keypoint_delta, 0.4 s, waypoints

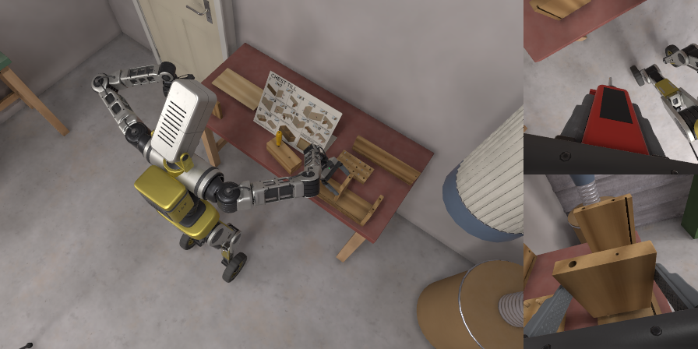R 346 1448 643, 69 47 -55, -63 2 -78, 100. L -395 1269 967, 0 100 -1, 20 -1 -98, 42. Base. Camera 1580, -2 90 43, 100 2 0

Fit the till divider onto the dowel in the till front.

R502502498492503490504499506 L500499500498500509502500490 B500500500
